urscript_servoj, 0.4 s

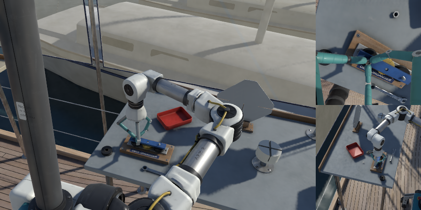R joints 108 26 -97 91 -81 87 -23, 540 -5 32, 0 0 -100, -3 -100 0, 9, tips 0 -11 166, 10 5 167, -10 5 167. Torso joints 244. Camera -216 -291 855, 77 20 -61, 28 -96 4
servoj([1.8805, 0.4457, -1.6956, 1.5957, -1.4210, 1.5200, -0.4018])
rq_move(242)
set_thumb([0.000, -0.011, 0.166])
set_index([0.010, 0.005, 0.167])
set_middle([-0.010, 0.005, 0.167])
set_torso([0.244])

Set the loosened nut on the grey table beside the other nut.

servoj([1.8503, 0.4491, -1.6525, 1.5943, -1.4477, 1.5483, -1.4531])
rq_move(255)
set_thumb([0.000, -0.008, 0.165])
set_index([0.004, 0.002, 0.164])
set_middle([-0.003, 0.002, 0.163])
